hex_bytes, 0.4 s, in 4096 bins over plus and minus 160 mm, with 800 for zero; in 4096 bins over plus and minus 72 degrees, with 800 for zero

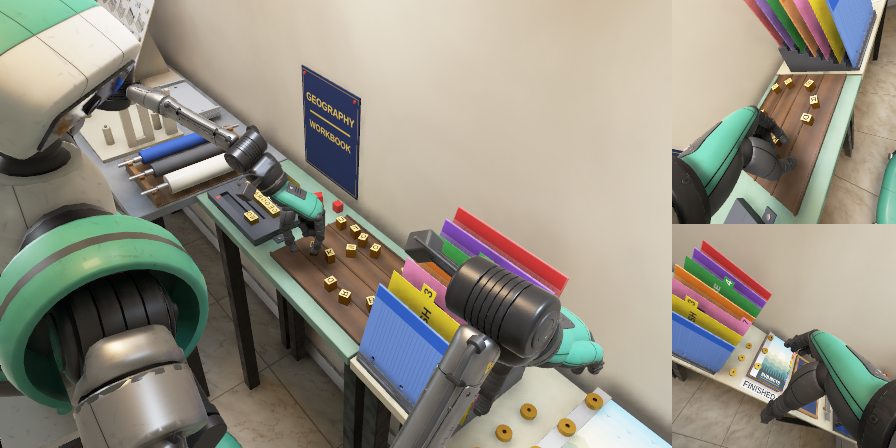R 197 493 337, 0 100 0, 82 0 58, 96, tips 15 -12 123, 21 106 124, 4 106 125, -13 107 122, -28 104 102. L -63 717 788, -2 99 -12, -100 -1 7, 11, tips 15 -28 124, 15 -65 126, 6 -43 74, -10 -40 66, -22 -39 59. Base. Camera 1585, 0 64 77, 100 0 0

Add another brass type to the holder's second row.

800800800800800800000800800800800800800800800800800800800800800800AE34D48BE7D676EA06E18800800800800800800800800800800800800800800800800800800
